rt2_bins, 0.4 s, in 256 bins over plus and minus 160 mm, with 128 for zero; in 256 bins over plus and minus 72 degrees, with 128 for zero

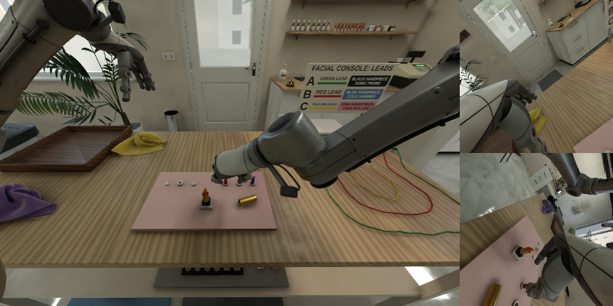R 456 20 122, 45 3 -89, -5 100 1, 25, tips 14 21 134, 16 79 135, 6 47 80, -11 43 71. L 607 294 330, 0 0 -100, -100 0 0, 104, tips 9 10 133, 25 -112 135, 7 -113 135, -11 -113 131. Camera 143 5 449, 81 4 -59, 5 -100 0

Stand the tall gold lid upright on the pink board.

0 130 113 125 129 117 180 198 128 127 128 128 130 128 128 128 130 128 128 129 128 128 128 128 128 128 0 128 128 128 128 128 128 128 128 128 128 128 128
